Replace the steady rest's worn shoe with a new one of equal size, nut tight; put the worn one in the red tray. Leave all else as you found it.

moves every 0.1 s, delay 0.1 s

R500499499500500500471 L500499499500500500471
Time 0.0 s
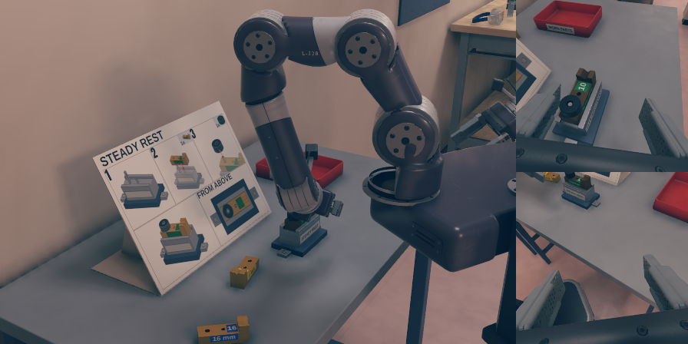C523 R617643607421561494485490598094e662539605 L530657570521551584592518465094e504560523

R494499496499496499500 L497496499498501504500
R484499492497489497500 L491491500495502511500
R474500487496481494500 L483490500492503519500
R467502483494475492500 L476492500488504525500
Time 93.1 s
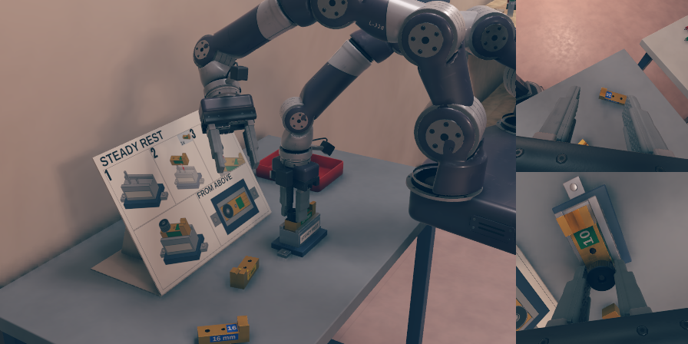C523 R521670577501600500565500424031e574567581 L491617523520570431404501472052e536545538

R503499500500558500500
R503499500500557500500
R503499500500557500500
R503499500499557500500
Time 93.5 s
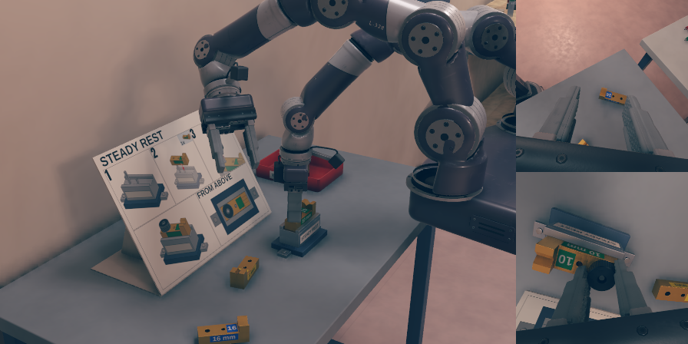C523 R521670577500600500487500401031e574567581 L491617523520570431404501472052e537545538

R503499500499557500500
R503499499499557500500
R503499499499558500500
R503499499499557500500
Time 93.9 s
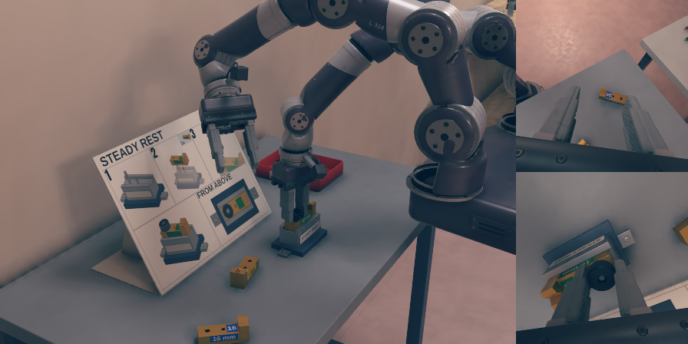C523 R521670577500600501418501443031e574567581 L491617523520570431404501472052e537545538

R503499499499557501500
R502499499499557501500
R502499499499557501500
R502499499499558501500
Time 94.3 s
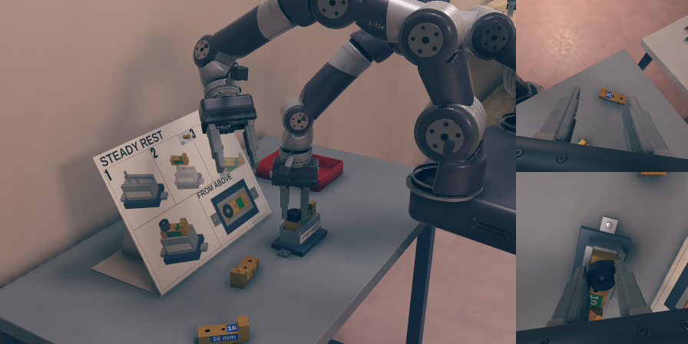C523 R521670577501600501403501523031e574567581 L491617523520570431404501472052e537545538

R502499499499557501500
R502499499500557501500
R502499499500553501500
R502499499500534501500
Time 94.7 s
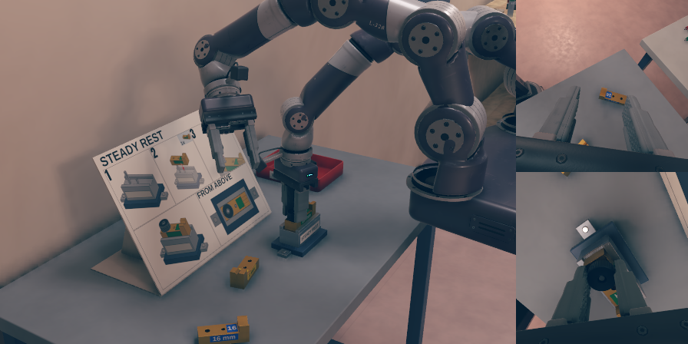C523 R521670577501600500451500587031e574567581 L491617523520570431404501472052e536545538

R502499499500513501500
hold
R502499500500500500500
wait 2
R502499499500477500510
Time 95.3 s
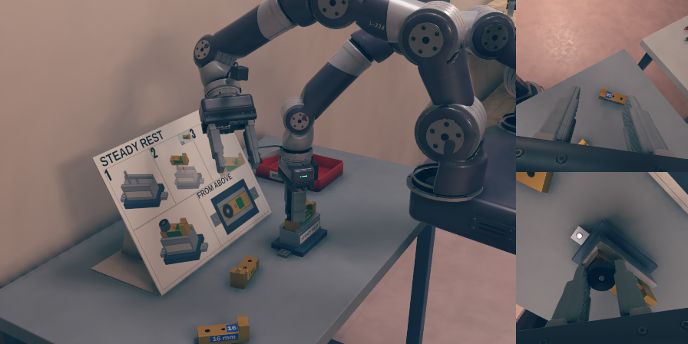C523 R521670577500600500470500596031e574567582 L492617523520570431404501472052e536545538

R502499499500454500509
R501499500500443500500
R501499500500443500500
R501499500500443500500
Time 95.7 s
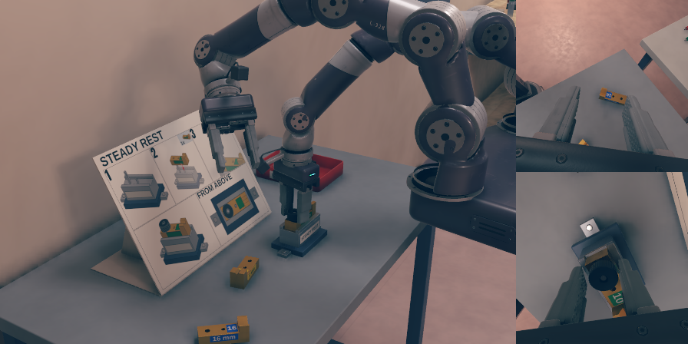C523 R521670577501600500426500567040e574567581 L492617523520570431404501472052e536545538

R501499500500443500500
R501499501500444500500
R502499501500444501500
R502499500500444501500
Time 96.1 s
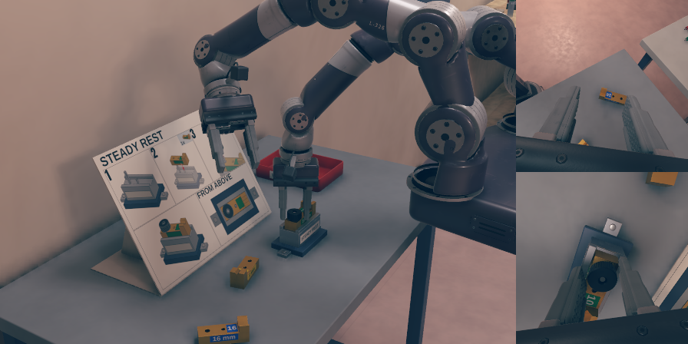C523 R521670577501600500400501491040e574567581 L492617523520570431404501472052e536545538

R502499500501443500500
R501499500501443500500
R501499500500443500500
R501499500500443500500
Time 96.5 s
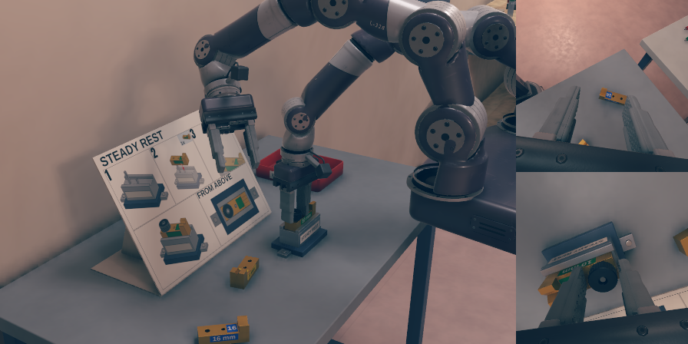C523 R521670577500600500439500420040e574567581 L492617523520570431404501472052e536545538

R502499500501444500500
R502499500501444500500
R501499500500443500500
R501499500500443500500
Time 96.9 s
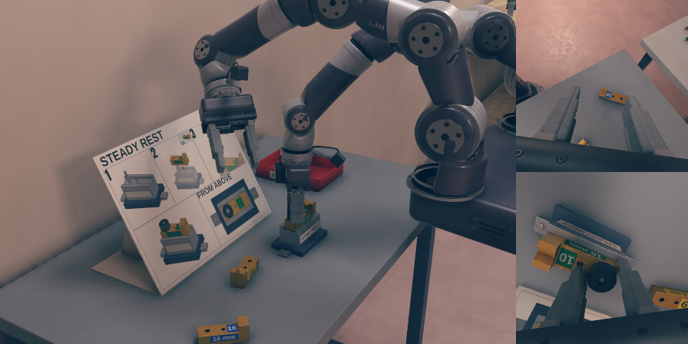C523 R521670577500600500517500402040e574567581 L492617523520570431404501472052e536545538

R501499500501444500500
R502499500501444500500
R502499500500447500500
R502499500500466500500
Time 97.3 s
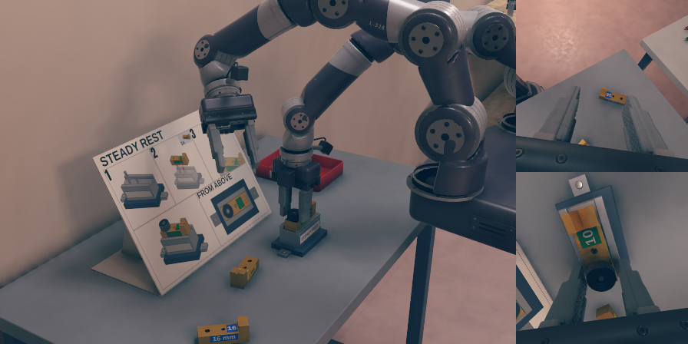C523 R521670577500600500584500446040e574567581 L492617523520570431404501472052e536545538

R501499500500487500500
hold
hold
R501499501500523500460
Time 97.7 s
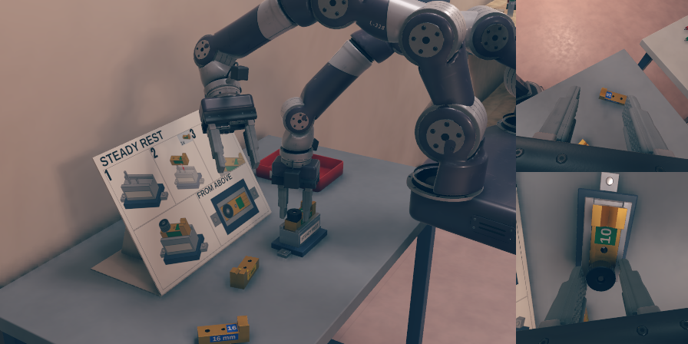C523 R521670577501600500597499474040e574567581 L492617523520570431404501472052e536545538

R502499501500547500500
R502499500500557500500
R502499500500558500500
R502499500500557500500
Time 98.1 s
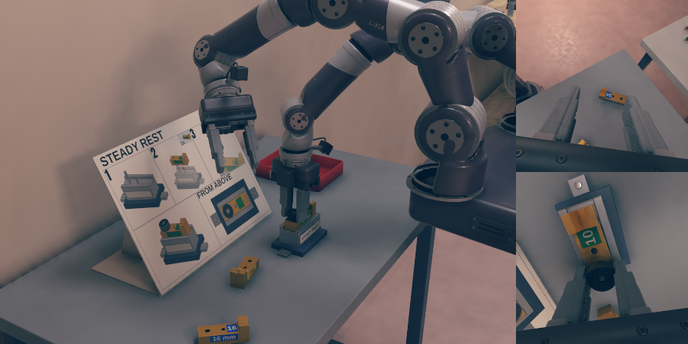C523 R521670577500600500570500429030e574567581 L491617523520570431404501472052e536545538

R502499500500557500500
R502499500500557500500
R502499500500558500500
R502499500500557500500
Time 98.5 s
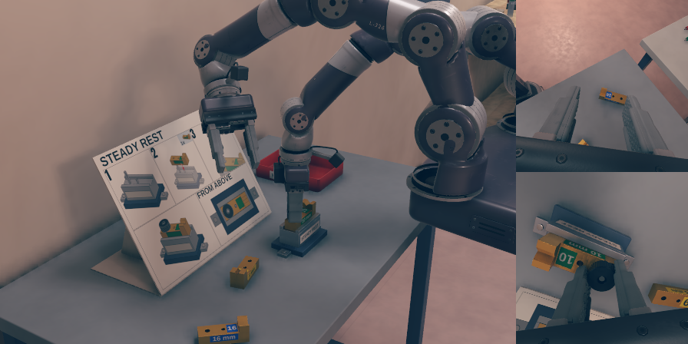C523 R521670577500600500494500400030e574567581 L492617523520570431404501472052e536545538

R502499500500557500500
R502499500500558501500
R502499500500556501500
R502499500500550501500
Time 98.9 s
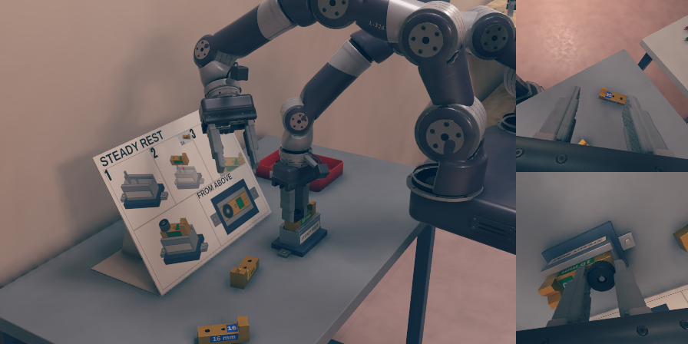C523 R521670577501600500422501438030e574568581 L491617523520570431404501472052e536545538

R502499499499544501500
R502499499499536501500
R502498499500530501500
R502498500500519500500
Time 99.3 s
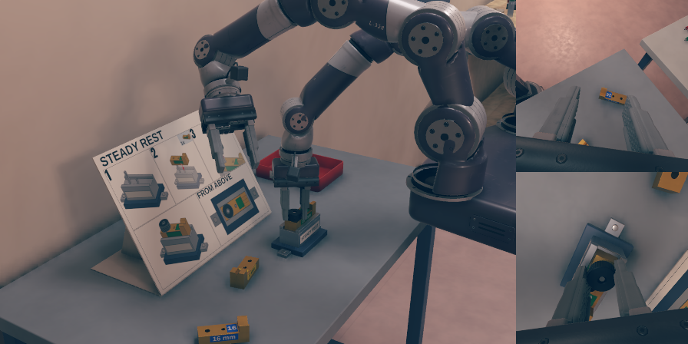C523 R521670577500600500400500496031e574567581 L491617523520570431404501472052e536545538

hold
hold
R502499501500518501500
R502499501500532501500
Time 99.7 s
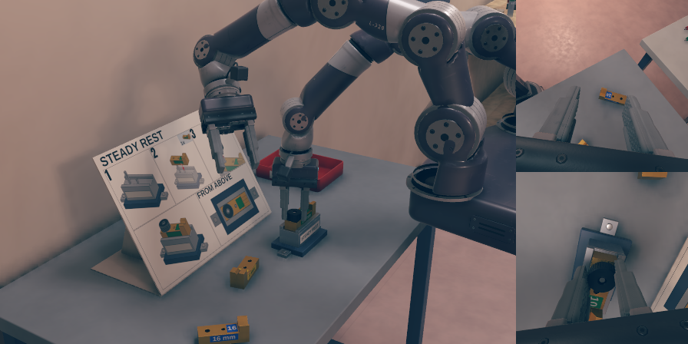C523 R521670577501600500401501512031e574567581 L491617523520570431404501472052e536545538

R503499500500525500500
R502499500500510500500
hold
hold
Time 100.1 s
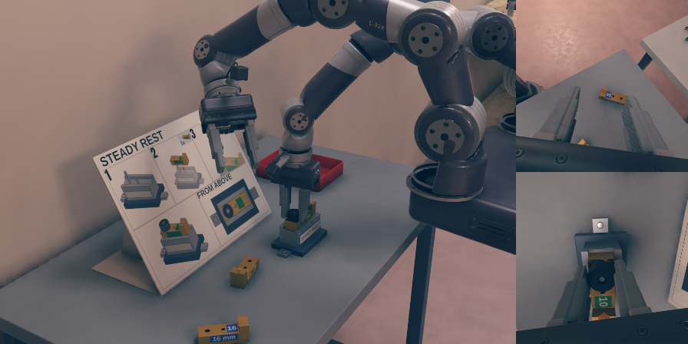C523 R521670577500600500409500541030e574567581 L491617523520570431404501472052e536545538

R502499500500502500522
hold
hold
hold
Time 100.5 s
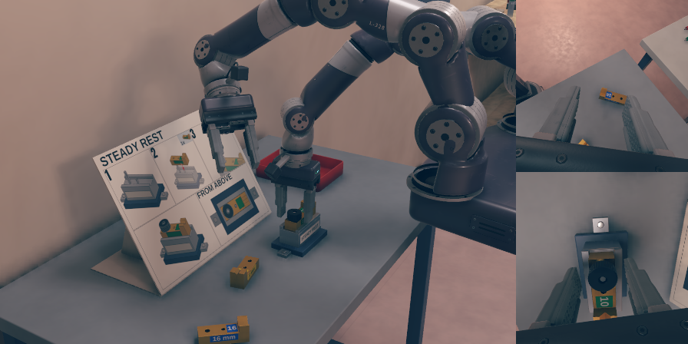C523 R521670577501600500409500542052e574567581 L492617523520570431404501472052e536545538

R501498500
R501494500
R502488501500500501500
R505481504499503505500
R508475508499507510500
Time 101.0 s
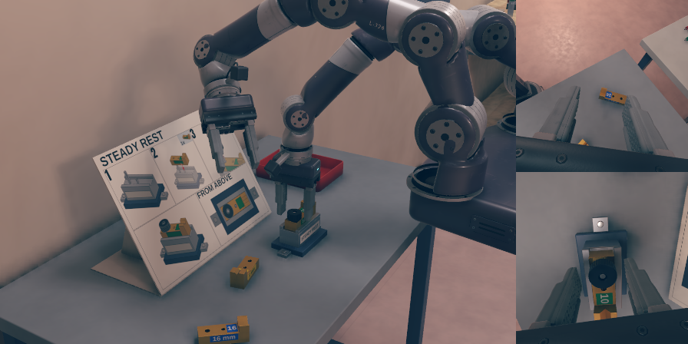C523 R521668577500600500409500542052e574566581 L491617523520570431404501472052e536545538

R513475515498513515500
R518479522497518519500 L502499500500500500500
R521482525496521521500
R521484525495521522500
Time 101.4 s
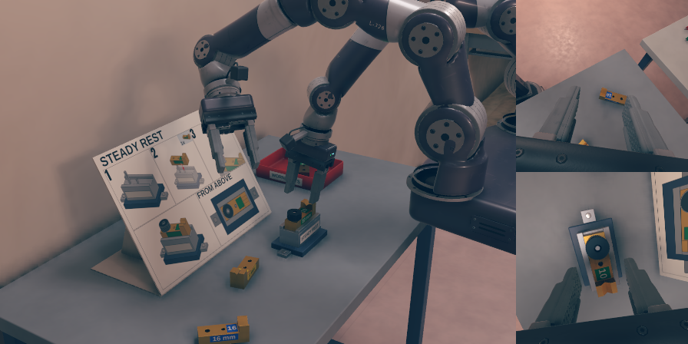C523 R526659583479598499420484558052e585551585 L492617523521570431404501472052e536545538

R520485524494520522500
R519486525494520522500
R520486526494519523500
R521486527493519523500
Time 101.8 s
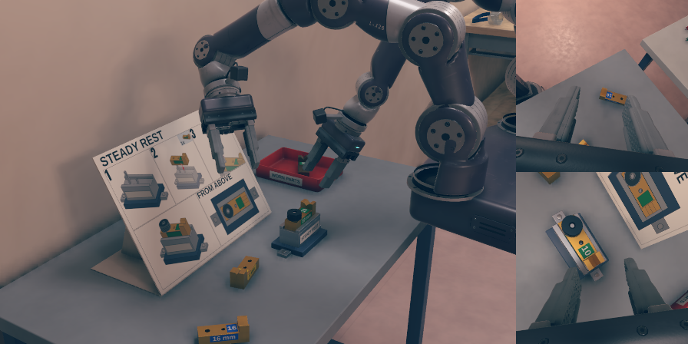C523 R534653593449586502449468580052e598542590 L492617523521570431404501472052e536545538

R522487528493520523500
R521488527493519521500
R517492521494515516500
R512496514496510510500
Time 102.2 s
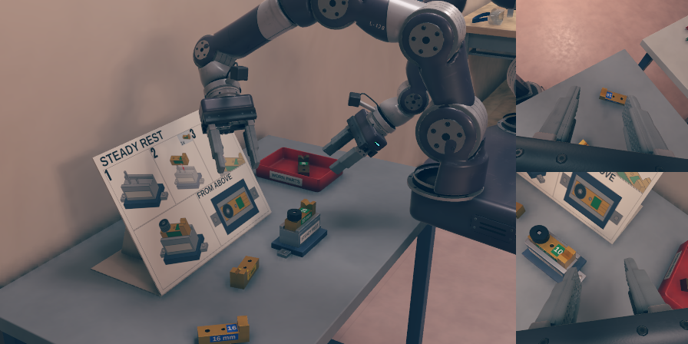C523 R543647604426566512485467593052e605542594 L492617523521570431404501472052e536545538

R506499507
R502499502
hold
hold
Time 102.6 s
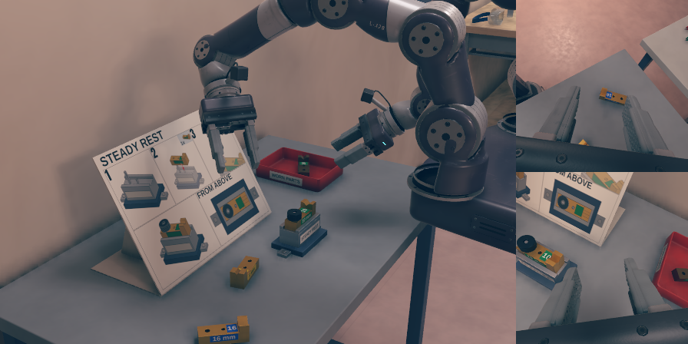C523 R545646608422560516496470595052e606544595 L492617523521570431404501472052e536545538

hold
hold
hold
hold
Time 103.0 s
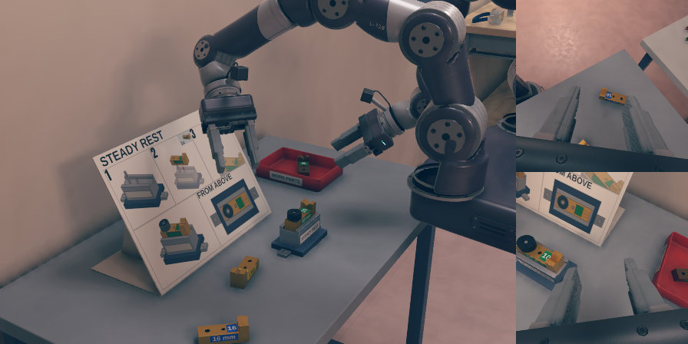C523 R545646608422560516496469595052e606544595 L492617523521570431404501472052e536545538

hold
hold
hold
hold
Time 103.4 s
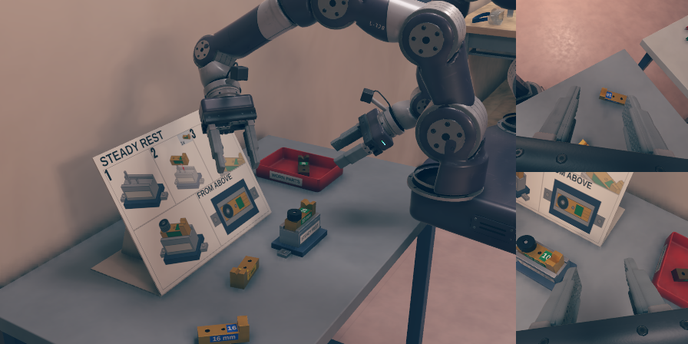C523 R545646608422560516496469595052e606544595 L492617523521570431404501472052e536545538

done
